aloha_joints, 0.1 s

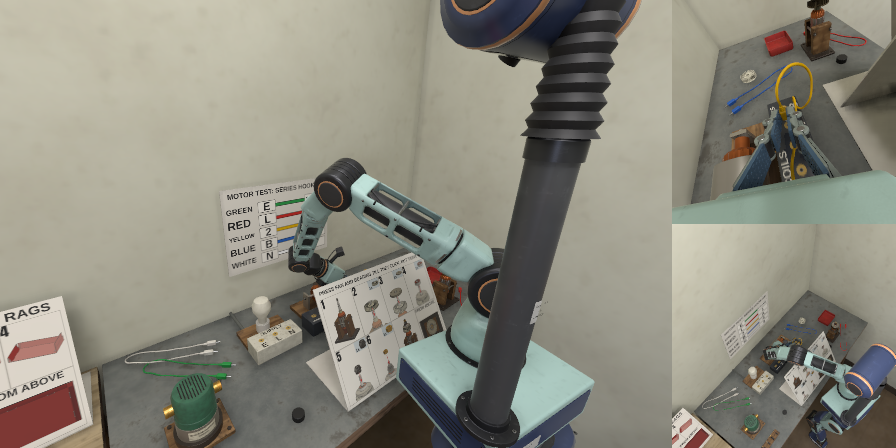R joints -41 60 -22 92 -39 58 138, 539 -2 101, 10 -81 -58, -99 -13 0, 11. Torso joints 406. Base. Camera -271 501 671, 84 -43 -34, -45 -89 2
[-0.711, 1.043, -0.382, 1.607, -0.674, 1.007, 2.403, 0.08, 0.406, 0.000, 0.000, 0.000]

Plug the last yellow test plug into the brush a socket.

[-0.711, 1.051, -0.383, 1.607, -0.674, 1.002, 2.407, 0.00, 0.406, 0.000, 0.000, 0.000]
